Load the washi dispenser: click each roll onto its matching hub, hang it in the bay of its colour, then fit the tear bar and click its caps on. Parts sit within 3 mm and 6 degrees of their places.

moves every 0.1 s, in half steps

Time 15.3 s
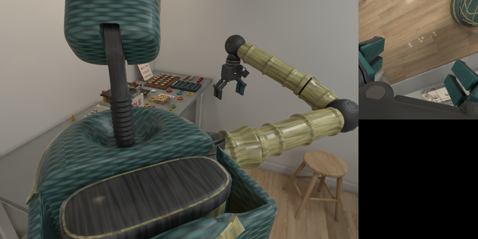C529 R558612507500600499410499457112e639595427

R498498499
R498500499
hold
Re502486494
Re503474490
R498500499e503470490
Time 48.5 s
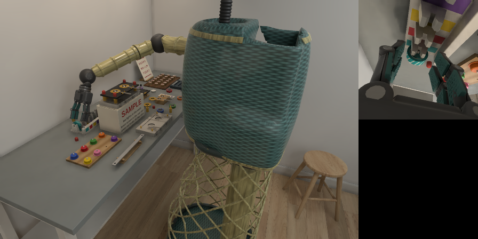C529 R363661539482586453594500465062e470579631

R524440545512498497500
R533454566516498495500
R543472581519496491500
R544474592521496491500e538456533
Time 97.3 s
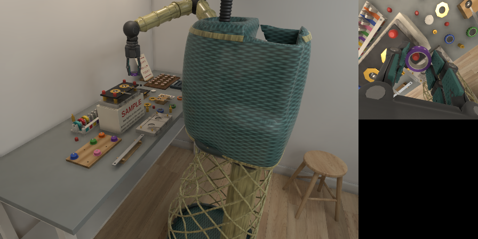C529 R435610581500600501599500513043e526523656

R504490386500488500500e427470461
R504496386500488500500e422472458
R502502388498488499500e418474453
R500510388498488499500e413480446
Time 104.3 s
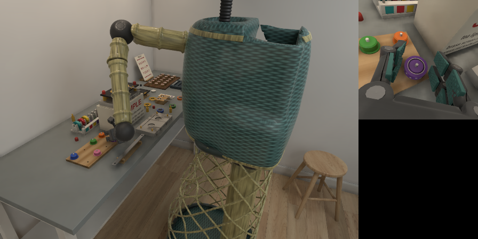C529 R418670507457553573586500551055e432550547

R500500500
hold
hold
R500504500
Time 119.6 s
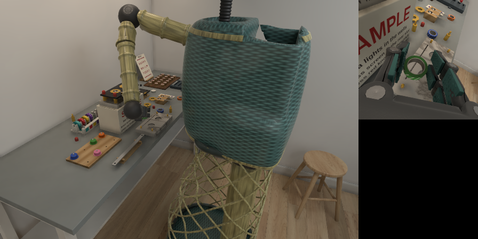C529 R451653536507550586600500492043e439534569

R446502408499496502500e484498414
R440502416499496502500e485516435
R435502423500494500500e488516442
R429502424e490516446
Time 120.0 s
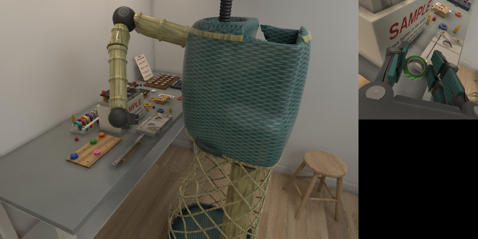C529 R437654517505550586600499495043e435536552

R424500427499496502500e492516450
R416500436497496500500e494516454
R410502447497494500500e495518456
R406502456e493532472
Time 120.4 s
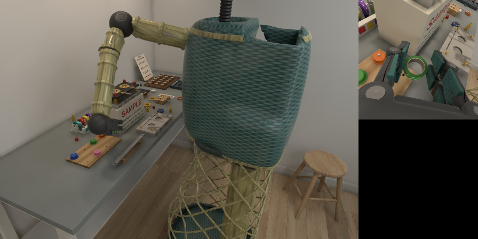C529 R419654503503552586600499497043e434540541

R403504459499496502500e491542481
R404508465499496502500e490556490
R411508470499496502500e491560496
R423510476499496502500e492558497
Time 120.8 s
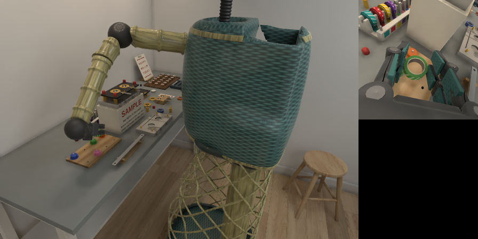C529 R399656495502553585600499499043e432551538

R439510482499496502500e494552501
R455508490e496544505
R472508497e499534509
R487504501e498522506
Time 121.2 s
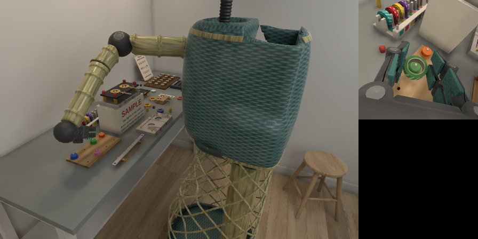C529 R390657493500553585600500500043e431561538

hold
hold
R502502501500498500500
hold
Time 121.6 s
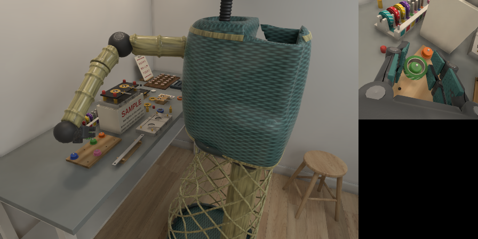C529 R390657493499553585600500501043e431562538

R500502503
R502512514
R507524528
R509532531
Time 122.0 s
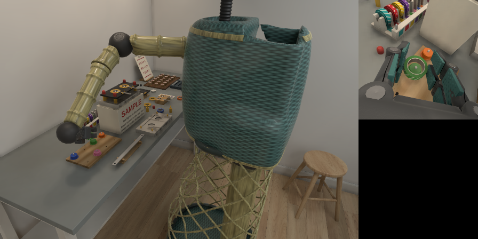C529 R391661497499553585600500501043e431562540

R509534529e499522519
R505532516e499526514
R501530506
R500528500
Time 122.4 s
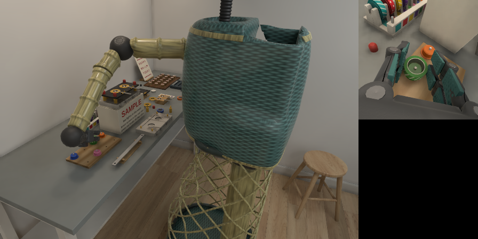C529 R392668500499553585600500501044e430567542

R502526501
R501526506
R499524509
R500526510
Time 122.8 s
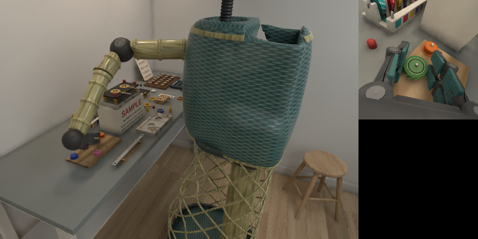C529 R392671500499552585600500501044e430569541

hold
hold
hold
R499510504e501510513
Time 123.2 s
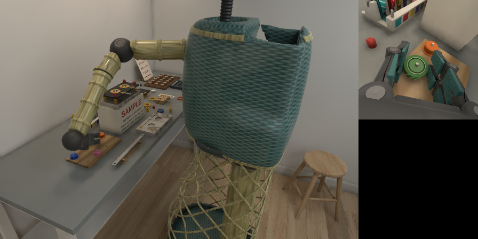C529 R392671500499552585600500501044e430569541

R499502502
R500494500
R499486502
R499474502497502500500
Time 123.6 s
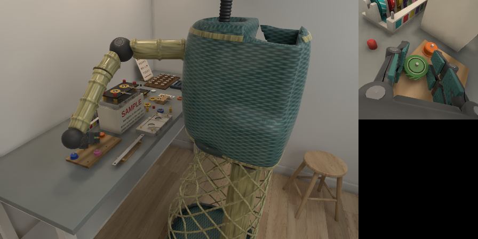C529 R392669500499553585600500501044e430569542

R499464504494502501500
R496460509486504499500e503470544
R492460514477506501500e505474565
R488458523472506502500e508470580
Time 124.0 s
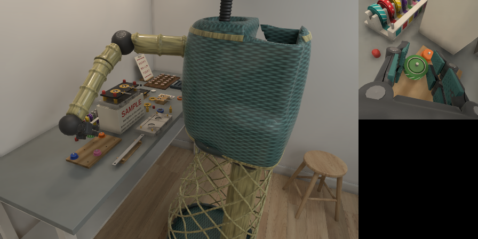C529 R390661502501564577600501498043e431562551

R485456531468506499500e514448579
R481460536466508500500e519434579
R475464541464508501500e522452585
R472470549463508503500e528478604
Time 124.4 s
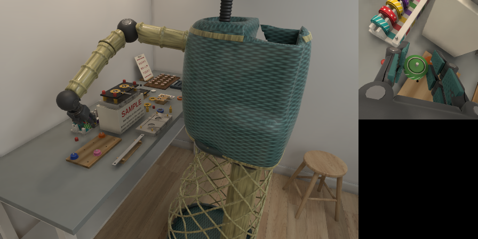C529 R386653510504581558600500492043e435551569

R470480555463508503500e532500610
R468484561465508504500e535506608
R468490561465508504500e539510603
R470494562465508504500e543518601
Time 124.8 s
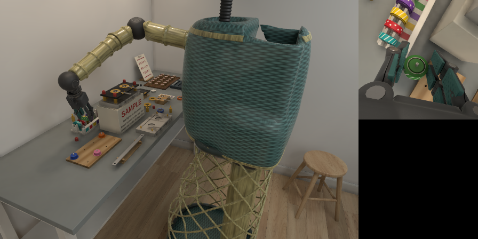C529 R379649523505594534599500486043e443551592

R473498564465508504500e549526603
R476500567465508507500e553532600
R482502566465508507500
R489506566465506507500
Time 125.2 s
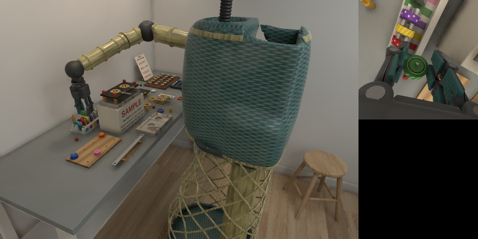C529 R374650538502600508598500480043e454558613

R492506566464506508500
R495508568464508508500e571548586
R499510569465508507500e573554583
R502514568466508510500e573554576
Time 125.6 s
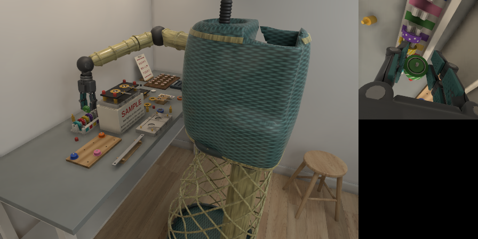C529 R373651553495598481597500474043e469568632

R500514564466508510500e573550566
R504524555467508508500e569562555
R499522549470508510500e564556544
R502528538476506510500
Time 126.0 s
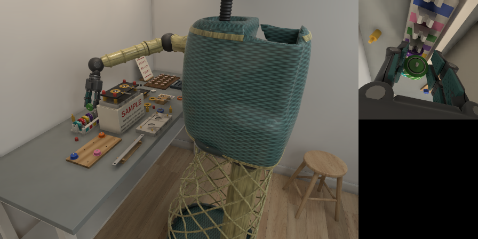C529 R374656565487590460595500469043e485579644

R499520529480504507500
R500516517486504505500
R499512509490502503500
hold
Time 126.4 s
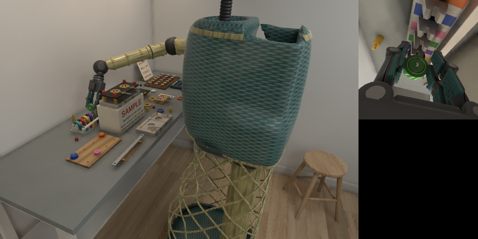C529 R374660569483586451594500467043e491586647

hold
hold
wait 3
R500500497
hold
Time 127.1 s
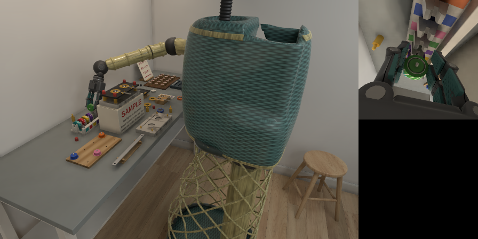C529 R373660568483586451594500467043e491586647

hold
hold
R501510498500502500500
R501520498
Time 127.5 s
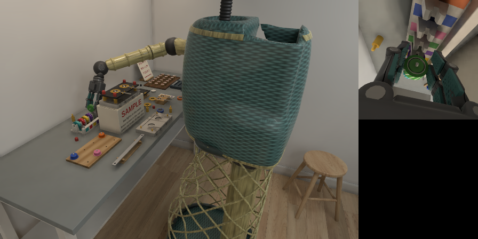C529 R374661568482586451594500466043e491586647

R500524497
R498526499
R500530500e500520497
R500532500e498522496
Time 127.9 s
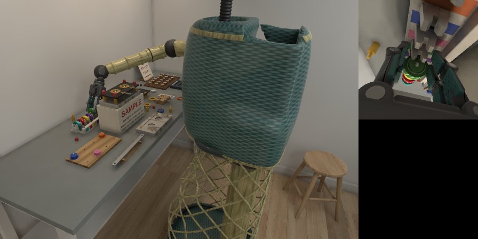C529 R373667568482586451594500466043e490589646

R500530500e498516496
R500522500e500512497
R501512498
hold
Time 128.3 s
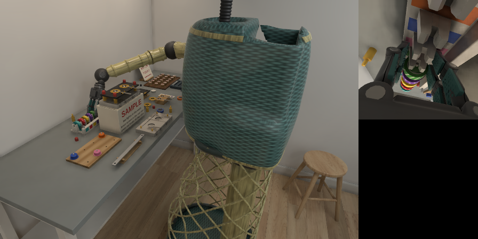C529 R373671568482585451594500466043e490592646

hold
R500502500500500500510
hold
hold
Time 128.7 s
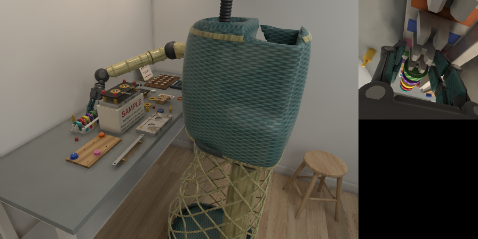C529 R374672568482585451594500466054e490592646

hold
R500496497
R500490497
R500480500
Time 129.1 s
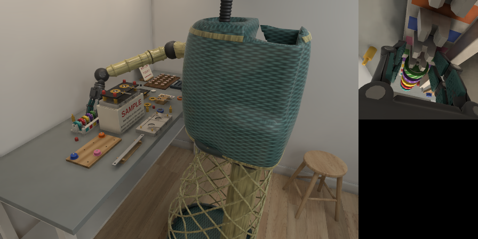C529 R373670568482585451594500466054e490592646

R500470500
R502460501
R506454509e512480511
R510450520501502498508e517476515
